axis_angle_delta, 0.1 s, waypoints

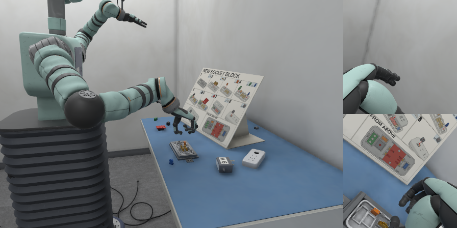R 473 -289 60, 1 1 -100, 100 -9 0, 11, tips 14 23 91, 14 56 92, 5 37 62. L 404 355 498, 84 -33 -42, -34 -94 7, 81, tips 13 10 103, 18 -89 104, 3 -89 105. Base. Camera 248 -1066 373, 21 94 -28, 98 -22 -1

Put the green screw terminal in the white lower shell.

right position: -0.1 2.8 2.7; rotation: 0.28 0.04 0.96 5.7; gripper: 1.8; thumb: -0.1 -0.4 0.0; index: -0.1 0.4 0.0; middle: 0.0 0.0 0.0
left position: 0.0 0.0 0.0
base: -0.1 0.0 0.0
